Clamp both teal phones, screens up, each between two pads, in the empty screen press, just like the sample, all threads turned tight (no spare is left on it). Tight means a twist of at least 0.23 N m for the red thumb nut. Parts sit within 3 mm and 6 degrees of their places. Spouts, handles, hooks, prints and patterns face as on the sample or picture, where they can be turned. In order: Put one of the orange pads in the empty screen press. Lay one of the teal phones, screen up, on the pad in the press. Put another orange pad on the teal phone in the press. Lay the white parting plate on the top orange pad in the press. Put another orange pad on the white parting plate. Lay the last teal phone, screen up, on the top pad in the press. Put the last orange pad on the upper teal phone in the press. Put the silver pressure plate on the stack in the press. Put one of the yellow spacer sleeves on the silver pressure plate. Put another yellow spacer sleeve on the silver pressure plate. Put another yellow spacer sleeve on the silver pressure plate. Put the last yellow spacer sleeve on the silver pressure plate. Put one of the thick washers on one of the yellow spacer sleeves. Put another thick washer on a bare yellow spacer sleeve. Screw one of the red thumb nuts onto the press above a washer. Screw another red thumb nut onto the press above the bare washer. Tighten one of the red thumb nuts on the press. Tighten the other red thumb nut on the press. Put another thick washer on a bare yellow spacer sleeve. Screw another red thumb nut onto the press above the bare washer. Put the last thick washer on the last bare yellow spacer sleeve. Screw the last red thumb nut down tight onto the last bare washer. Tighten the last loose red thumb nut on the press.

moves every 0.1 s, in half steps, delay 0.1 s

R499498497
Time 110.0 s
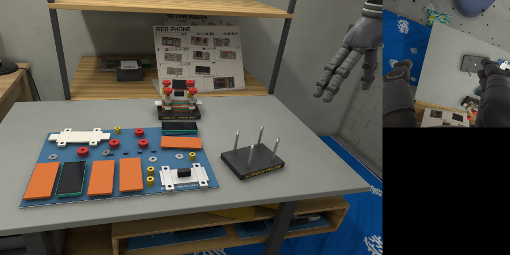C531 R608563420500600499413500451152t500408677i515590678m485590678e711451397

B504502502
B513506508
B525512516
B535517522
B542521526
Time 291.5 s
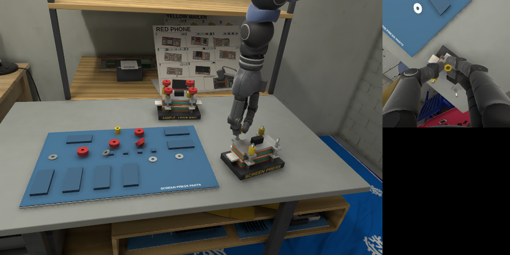C531 R542598419501600500551500586002t500486676i515508678m485512678e638468440

R499508497
R499508497
R500510496
R500508496
R499508497
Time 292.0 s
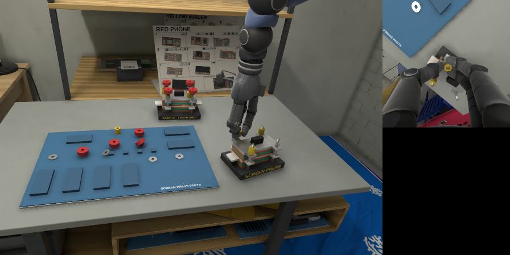C531 R542601419501600500551500586002t500486676i515508678m485512678e637469440

R499508497
R499508497
R499508497
R499506497
R500502496
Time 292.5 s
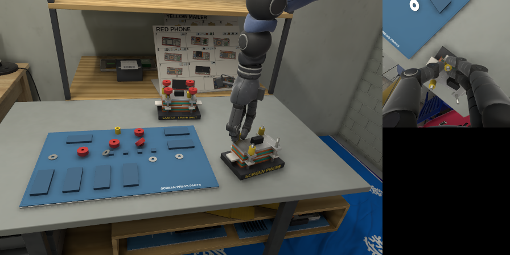C531 R542604419500600500551500586002t500486676i515508678m485512678e636471441

R500500496
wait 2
Rt500507497i500496498m500494498
R499498497t500501499i500502499m500500499
R499496497t500495500i500509500m500507500
R499494497t500493500i500511500m500508500
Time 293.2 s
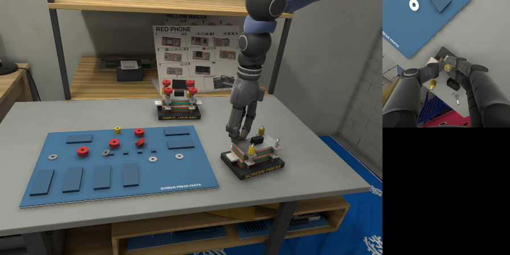C531 R542604419500600500551500586003t500485676i515509678m485512678e636471441

R502486497t500493501i500511501m500508501
R499472497m500505500e512484495
R492444498i500502500m500502500e511468488
R478422502e504458484
R449428508500502500500e475464488
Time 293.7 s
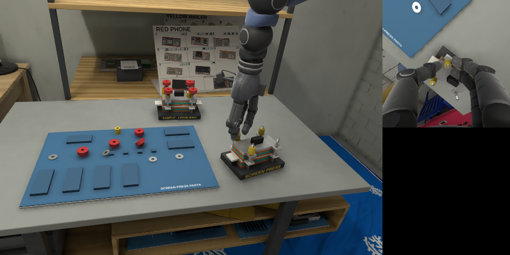C531 R541598419500600500551500586021t500478677i515521678m485521678e637467440

R417448518500504500500e437472494
R398476523500510500500e410488500
R390490525500514500500e401498502
R390498525500516500500
R390496525502518501500
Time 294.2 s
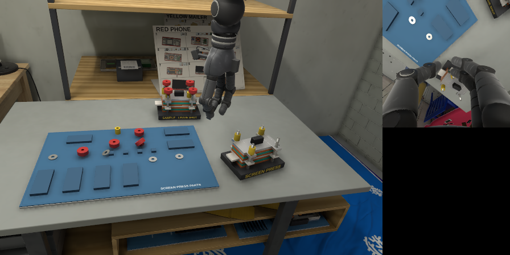C531 R520587424500600500557500582021t500478677i515521678m485521678e620460438

R391498524502518501500
R390498525502520501500
R390506525502522501500e398520489
R390514525501522503500e402524487
R393526523501520503500
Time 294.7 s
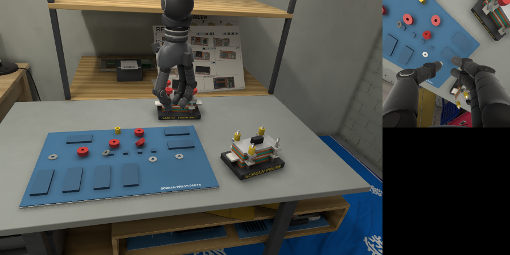C531 R491588432501600499570500571021t500478677i515521678m485521678e593463436

R397534525503520502500
R403546522503520502500
R408554522503520502500
R416560520501518503500
R424560517501514503500
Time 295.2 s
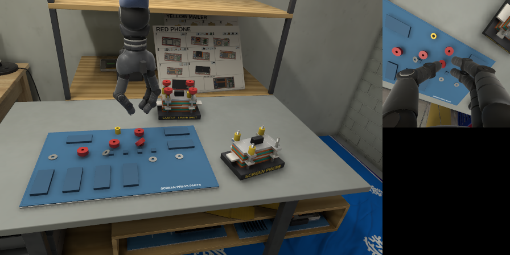C531 R464599438501600499582499557021t500478677i515521678m485521678e567474432

R439554514503510502500
R450542511503508502500
R468526508
R482516504502504501500
R493506501502502501500
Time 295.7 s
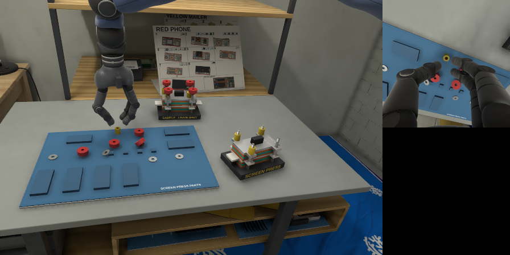C531 R449611442501600499587500549021t500478677i515521678m485521678e551486428

R497500498
hold
R499498497
hold
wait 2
R500508500
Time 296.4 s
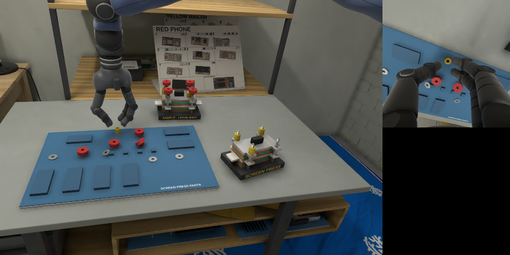C531 R448613443500600500587500549021t500478677i515521678m485521678e550487427

R498520503
R499530502
R500530500
R501522498
R499514497
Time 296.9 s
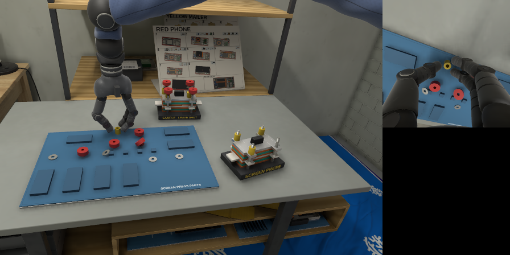C531 R448619444500600500587500549021t500478677i515521678m485521678e549491427

hold
hold
hold
R501498498
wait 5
Rt500506500i500495500m500495500
hold
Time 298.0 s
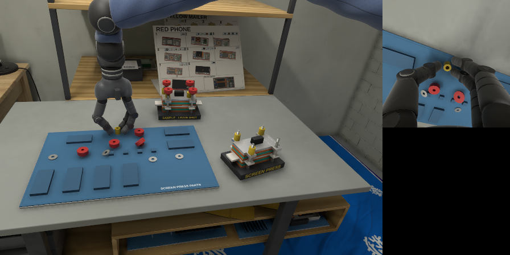C531 R448621444500600500587500549021t500478677i515521678m485521678e549492428

Rt500506500i500495500m500495500
Rt500506500i500495500m500495500
Rt500506500i500495500m500495500
Rt500503500i500495500m500498500
Rt500503499i500499500m500498499
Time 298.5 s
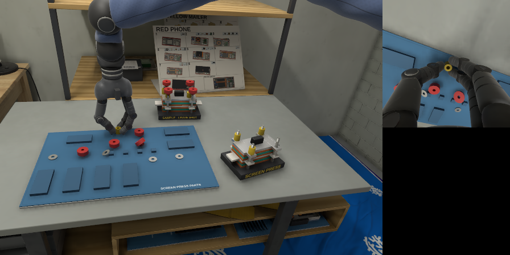C531 R448621444500600500587500549006t500486677i515514678m485515679e549492428

Rt500506497i500497498m500495498
Rt500509496i500495497m500492497
R501498498t500509496i500494497m500492497
Rt500509496i500494498m500491497
hold
